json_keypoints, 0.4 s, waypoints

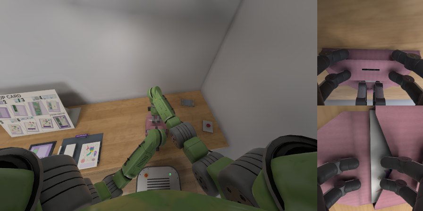R 491 2 4, -22 0 -98, -98 -1 22, 28, tips 18 -22 131, 18 22 131, -18 22 131, -18 -22 131. L 373 -2 25, 43 0 -90, 0 100 0, 61, tips 19 38 139, 18 -38 139, -18 -38 139, -18 38 139. Base. Head -2 55. Camera 103 -3 747, 57 -2 -82, -4 -100 0
{"right": {"points": [516.7, 1.8, 121.0, 514.3, 1.9, -1.3, 467.4, 1.5, 9.0], "thumb": [18.1, -21.9, 130.7], "index": [18.4, 22.1, 130.8], "middle": [-18.4, 21.9, 130.7], "ring": [-18.4, -22.1, 130.8]}, "left": {"points": [320.9, -1.7, 133.0, 372.4, 38.4, 24.5, 372.6, -42.2, 24.8], "thumb": [18.8, 38.2, 138.5], "index": [18.4, -38.4, 138.9], "middle": [-18.4, -37.9, 138.9], "ring": [-18.4, 37.9, 138.6]}, "base": [0.0, 0.0, 0.000], "head": [-0.043, 0.959]}

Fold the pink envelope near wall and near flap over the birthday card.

{"right": {"points": [515.4, 1.9, 115.9, 512.5, 1.9, -6.6, 463.5, 1.4, 4.9], "thumb": [19.0, -24.8, 132.7], "index": [18.4, 21.8, 131.0], "middle": [-18.4, 22.3, 130.8], "ring": [-18.4, -23.2, 132.3]}, "left": {"points": [338.3, -1.3, 133.5, 373.7, 38.5, 18.7, 374.1, -42.1, 19.2], "thumb": [18.8, 38.3, 138.5], "index": [18.4, -37.6, 138.6], "middle": [-18.4, -37.9, 137.9], "ring": [-18.4, 37.3, 138.8]}, "base": [-0.1, 0.0, 0.000], "head": [-0.043, 0.957]}
